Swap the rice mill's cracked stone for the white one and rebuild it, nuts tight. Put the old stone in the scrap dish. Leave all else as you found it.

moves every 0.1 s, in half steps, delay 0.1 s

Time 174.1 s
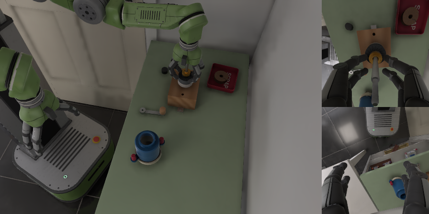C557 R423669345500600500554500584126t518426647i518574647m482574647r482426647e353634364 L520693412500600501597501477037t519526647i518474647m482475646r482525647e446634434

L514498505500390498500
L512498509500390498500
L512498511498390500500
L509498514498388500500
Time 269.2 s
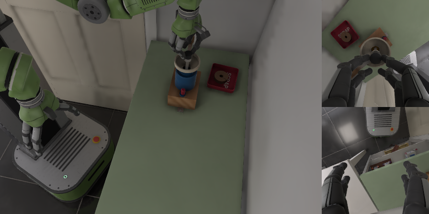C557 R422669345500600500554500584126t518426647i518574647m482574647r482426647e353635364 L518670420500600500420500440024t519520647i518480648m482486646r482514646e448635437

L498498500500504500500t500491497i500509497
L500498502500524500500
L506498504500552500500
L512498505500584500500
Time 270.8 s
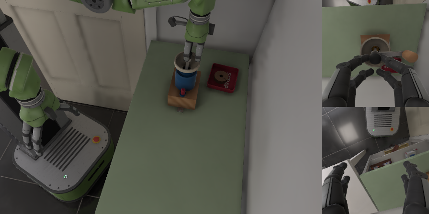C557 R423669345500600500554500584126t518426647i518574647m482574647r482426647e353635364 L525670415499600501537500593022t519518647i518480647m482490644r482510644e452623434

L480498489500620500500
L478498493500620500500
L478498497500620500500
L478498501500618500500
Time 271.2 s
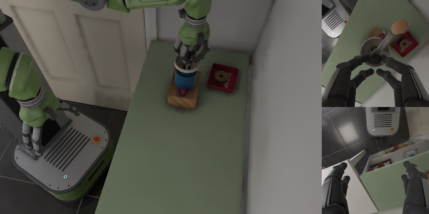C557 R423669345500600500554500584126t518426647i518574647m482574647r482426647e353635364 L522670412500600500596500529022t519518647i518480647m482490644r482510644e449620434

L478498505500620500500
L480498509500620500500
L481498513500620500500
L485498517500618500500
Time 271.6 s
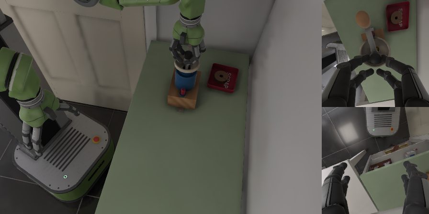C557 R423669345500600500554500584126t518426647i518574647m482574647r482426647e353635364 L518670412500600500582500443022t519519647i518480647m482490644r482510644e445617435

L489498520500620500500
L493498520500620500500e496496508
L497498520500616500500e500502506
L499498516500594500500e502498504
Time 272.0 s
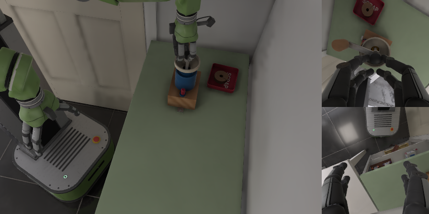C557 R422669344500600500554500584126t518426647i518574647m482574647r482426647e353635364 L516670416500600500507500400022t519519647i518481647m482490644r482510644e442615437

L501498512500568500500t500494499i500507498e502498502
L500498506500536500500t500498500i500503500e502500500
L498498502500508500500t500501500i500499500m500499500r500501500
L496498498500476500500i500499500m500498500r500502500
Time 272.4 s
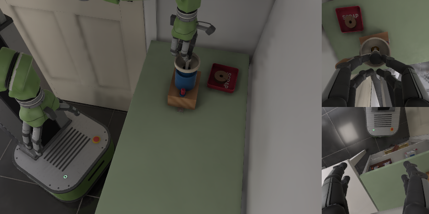C557 R423669345500600500554500584126t518426647i518574647m482574647r482426647e353635364 L517670418500600499456499410023t519519647i518480647m482490644r482510644e442615438

L496498494500450500500t500502499i500498499m500497500r500503500
L497498488500420500500t500502499i500497499m500497500r500503500
L497498484500396500500t500504500i500495500m500493501r500507501
L501498482502386500500t500503500i500498501m500491502r500509502
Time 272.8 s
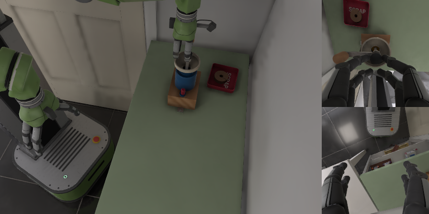C557 R422669345500600500554500584126t518426647i518574647m482574647r482426647e353635364 L516670417500600499490499401028t519522647i518478646m482487644r482513644e442617437

L505498482502386500500t500501500m500492502r500508502
L507498484500386500500i500501500m500494501r500506501
L509498488500384498500
L512498493500384498500
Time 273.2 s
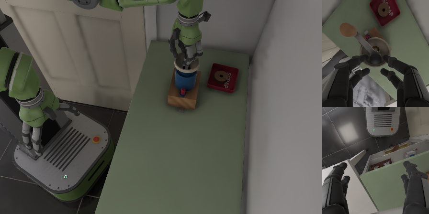C557 R423669345500600500554500584126t518426647i518574647m482574647r482426647e353635364 L518670413500600500568500426032t519524647i518476647m482478646r482522646e445621435

L514500495500384500500
L514498497500386500500
L514498501500386500500
L514498507500386500500
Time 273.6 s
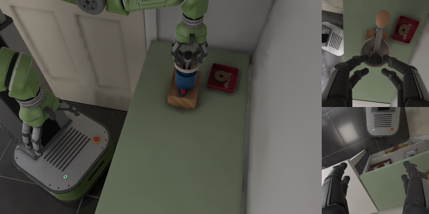C557 R423669345500600500554500584126t518426647i518574647m482574647r482426647e353635364 L521670412500600501600500504032t519524647i518477647m482476646r482523646e449624434

L514498511500384500500
L511498513500384498500
L509498514500386498500
L503498516500386500500
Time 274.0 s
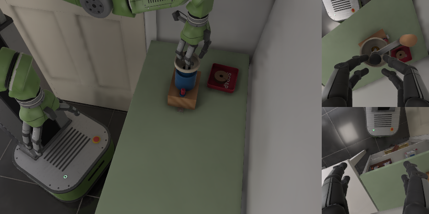C557 R423669345500600500554500584126t518426647i518574647m482574647r482426647e353635364 L524670414500600501562500578032t519524647i518477647m482476646r482523646e453627434

L501498516500384500500
L497498518500386500500
L493498518500386500500e500506508
L489498516500384500500
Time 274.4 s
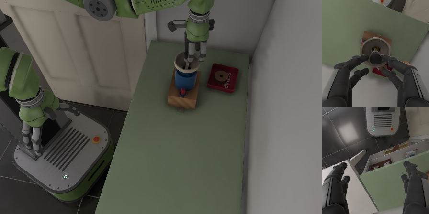C557 R423669345500600500554500584126t518426647i518574647m482574647r482426647e353635364 L525670417500600500482500598032t519524647i518477647m482476646r482523646e454631435

L487498513500388500500
L488500509500410500500
L490498506500434500500t499497500i500503500m500502501r500498501
L494498504500464500500t499491500i500509500m500507501r500492501
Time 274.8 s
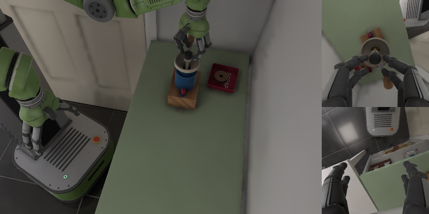C557 R422669345500600500554500584126t518426647i518574647m482574647r482426647e353634364 L523670420500600500418500557032t519524647i518477647m482476646r482523646e453634437

L496498502500486500500t500488500i500512500m500511500r500488500
Lt500499499i500503499m500503499r500497499
Lt500497497i500507496m500504497r500496497
hold
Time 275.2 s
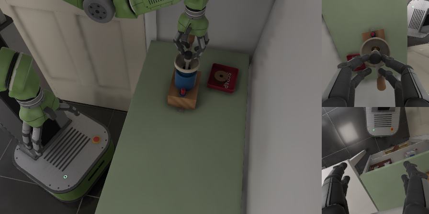C557 R423669345500600500554500584126t518426647i518574647m482574647r482426647e353634364 L523670420500600500409500541023t518519648i518480648m482484647r482515647e452634437

Lt500492498i500512496m500506498r500494498
L498496500500504500500i500511498
L500496498500524500500i500510498
L504496496500550500500r500499500
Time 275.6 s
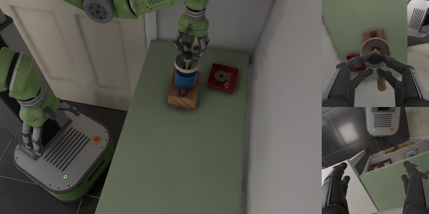C557 R423669345500600500554500584126t518426647i518574647m482574647r482426647e353634364 L523670420499600500409499542022t518519647i518481647m482488644r482511644e452634437

L506498492500582500500
L509498486500606498500
L505498484500616498500
L501498482500616500500
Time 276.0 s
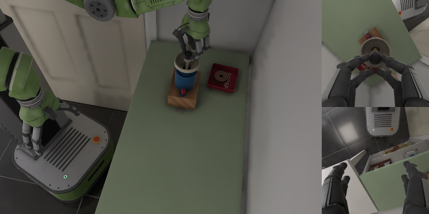C557 R423669345500600500554500584126t518426647i518574647m482574647r482426647e353634364 L525670419500600500446500584022t518519647i518480647m482490644r482510644e454632436

L499498482500618500500
L495498482500618500500
L489498483500618500500
L487498485500618500500
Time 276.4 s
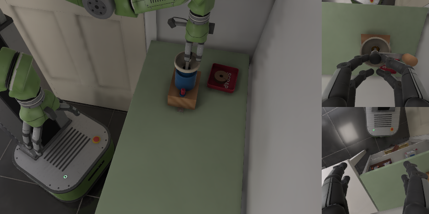C557 R423669345500600500554500584126t518426647i518574647m482574647r482426647e353634364 L525670415500600500530500595022t518518647i518480647m482490644r482510644e453628434

L485498487500618500500
L482498489500616500500
L480498493500618500500
L480498495498618500500
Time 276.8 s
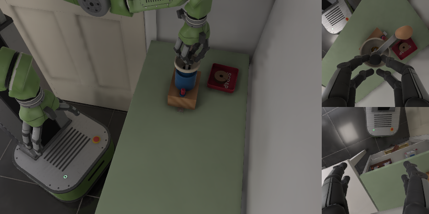C557 R423669345500600500554500584126t518426647i518574647m482574647r482426647e353634364 L522670412500600501592500538022t519519647i518481647m482490644r482510644e450625434

L480498499500618500500
L480496503500618500500
L480498507500618500500
L483498513500612500500
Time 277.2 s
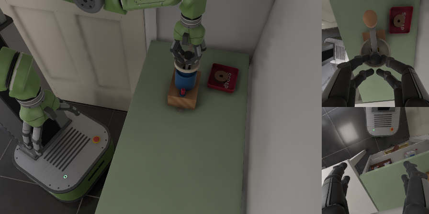C557 R423669345500600500554500584126t518426647i518574647m482574647r482426647e353634364 L519670412500600500588500453022t519519647i518481647m482490644r482510644e446623435

L487498511500594500500
L492498510500568500500
L496498506500536500500
L498498504500512500500
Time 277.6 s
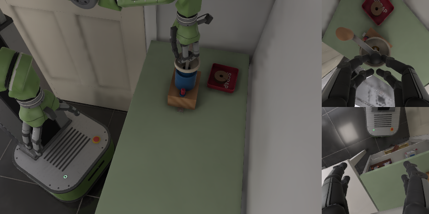C557 R422669345500600500554500584126t518426647i518574647m482574647r482426647e353634364 L516670414500600500538500408023t519519647i518481647m482490644r482510644e443620436

L498498502
hold
L498498502500502500500t500489496i501516494m500505498r500495498
L498498502500508500500t500477490i501533484m500521490r500479489
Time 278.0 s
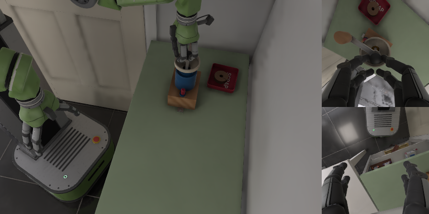C557 R423669344500600500554500584126t518426647i518574647m482574647r482426647e353634364 L516670414500600500533500406023t519519647i518480647m482490644r482510644e443620436

L498498504500516500500t500464479i501548467m500535475r500464474
L498498506500526500500t499460474i501553459m500537469r500462469
L498498506500532498500t499459474i501553459m500537470
L498496506500532498500i501552459
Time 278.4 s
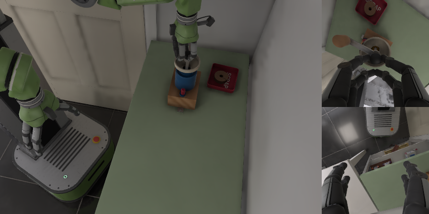C557 R423669345500600500554500584126t518426647i518574647m482574647r482426647e353634364 L516671415500600500522500402020t519518646i518482647m482495641r482504642e443619436

L496496506500526500500t500461475
L498496504500514500500
hold
hold
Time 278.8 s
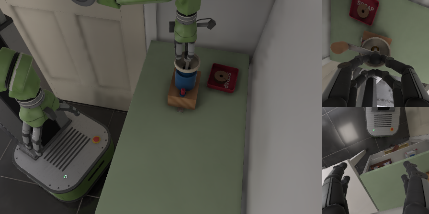C557 R423669344500600500554500584126t518426647i518574647m482574647r482426647e353634364 L516671416500600500504500400019t519517646i518482646m482495641r482504642e443619437

L498496502500510500500
L498496504500518500500
L498496506500526498500
L498496506500532498500i501552460
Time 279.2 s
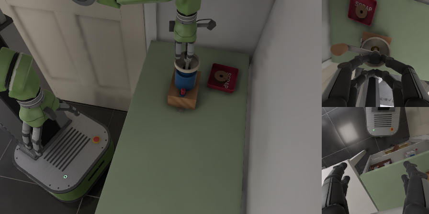C557 R423669345500600500554500584126t518426647i518574647m482574647r482426647e353634364 L516671416499600500497500400019t519517646i518482646m482495641r482504642e443618437

Re502502500 L498496506500532500500i501552460e500482502
L498496506498526500500i501553460
L498496504498516498500t498461475i501553460
L498496502500506498500i502552460
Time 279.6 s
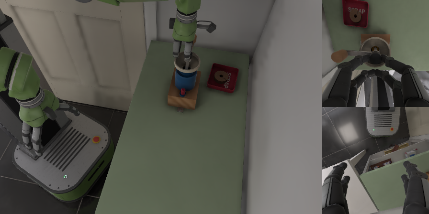C557 R423669344500600500554500584126t518426647i518574647m482574647r482426647e353635364 L516671417500600500476500403019t520517646i518482646m482495641r482504642e442616438

Li502552460
Li502552460
L498496502500502500500i502552460
L498496502500510500500i502552460
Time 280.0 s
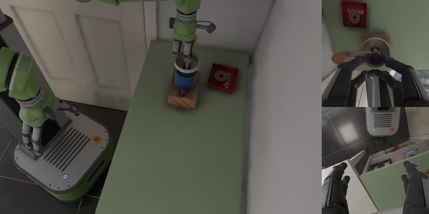C557 R423669344500600500554500584126t518426647i518574647m482574647r482426647e353635364 L516671417500600500474500403019t519517646i518482646m482495641r482504642e442616438

L498496504500518500500i502552460
L498496506498528500500i502552460
L500496506498534500500i502552460
L500496506500532498500i502552460
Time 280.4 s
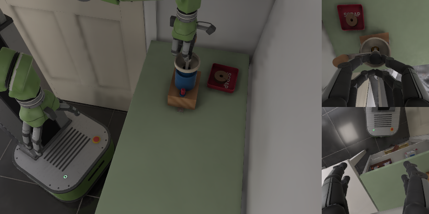C557 R423669345500600500554500584126t518426647i518574647m482574647r482426647e353635364 L517671418499600499460499408019t519517646i518482646m482495641r482504642e442615438

L500496504500526498500i502552460
L498496502500516500500i502552460
L498496502500508500500i502552460
Li502552460
